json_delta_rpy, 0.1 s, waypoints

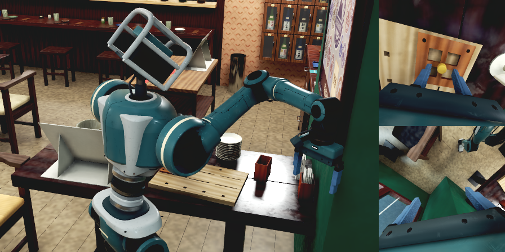R 257 -524 1202, 0 0 -100, 0 100 0, 110. L 441 330 816, 1 0 -100, 85 52 1, 50. Base. Camera -639 -1062 1800, 58 70 -41, 78 -63 3

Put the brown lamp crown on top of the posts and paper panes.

{"right": {"position": {"x": 0.2, "y": -0.1, "z": 0.3}}, "left": {"position": {"x": -0.3, "y": 0.1, "z": -10.4}, "rotation": {"roll": 0.0, "pitch": -0.1, "yaw": 0.0}}, "base": {"forward": -0.3, "left": 0.0, "turn_left": 0.0}}
